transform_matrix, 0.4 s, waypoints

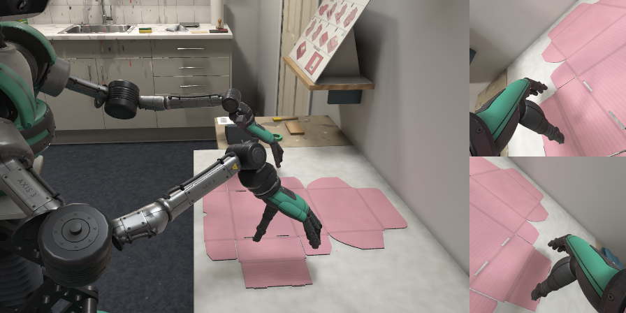R 586 -292 884, -7 1 -100, 98 -18 -7, 96, tips 15 -12 123, 21 106 124, 4 106 125, -13 107 122, -28 104 102. L 684 131 844, -8 2 -100, -98 19 8, 96, tips 15 12 123, 21 -106 124, 4 -106 125, -13 -107 122, -28 -104 102. Base. Camera 279 -937 1415, 26 86 -43, 96 -28 1
right matrix: 0.183 0.981 -0.069 0.586 0.983 -0.183 0.009 -0.292 -0.004 -0.070 -0.998 0.884; gripper: 0.096; thumb: 0.015 -0.012 0.123; index: 0.021 0.106 0.124; middle: 0.004 0.106 0.125; ring: -0.013 0.107 0.122; little: -0.028 0.104 0.102
left matrix: -0.191 -0.979 -0.077 0.684 -0.982 0.190 0.016 0.131 -0.001 0.078 -0.997 0.844; gripper: 0.096; thumb: 0.015 0.012 0.123; index: 0.021 -0.106 0.124; middle: 0.004 -0.106 0.125; ring: -0.013 -0.107 0.122; little: -0.028 -0.104 0.102
base: 0.000 0.000 0.000

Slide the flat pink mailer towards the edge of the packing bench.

right matrix: 0.193 0.979 -0.061 0.607 0.981 -0.193 0.003 -0.289 -0.008 -0.061 -0.998 0.849
left matrix: -0.189 -0.979 -0.078 0.684 -0.982 0.188 0.014 0.131 0.001 0.079 -0.997 0.844
